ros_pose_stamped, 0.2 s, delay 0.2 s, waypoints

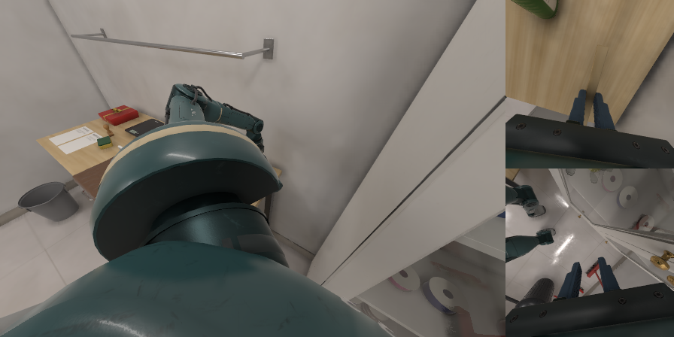R 394 -147 1061, 14 0 -99, 99 1 14, 30. L 297 651 825, -1 0 -100, 74 68 0, 15. Base. Head 68 42. Camera 61 78 1357, 28 69 -67, 93 -38 0
right_pose: {position: {x: 0.3936, y: -0.1470, z: 1.0607}, orientation: {x: 0.702, y: 0.709, z: 0.050, w: 0.047}}
right_gripper: {position: 0.0300}
left_pose: {position: {x: 0.2970, y: 0.6512, z: 0.8249}, orientation: {x: -0.402, y: -0.916, z: -0.001, w: 0.004}}
left_gripper: {position: 0.0151}
base: {forward: 0.0000, left: 0.0000, turn_left: 0.000}
head: {pan: 1.186, tilt: 0.734}

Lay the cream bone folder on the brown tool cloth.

right_pose: {position: {x: 0.3935, y: -0.1470, z: 1.0609}, orientation: {x: 0.702, y: 0.709, z: 0.053, w: 0.052}}
left_pose: {position: {x: 0.3066, y: 0.6274, z: 0.8391}, orientation: {x: -0.401, y: -0.916, z: 0.000, w: 0.005}}
left_gripper: {position: 0.0104}
base: {forward: -0.0005, left: -0.0002, turn_left: 0.000}
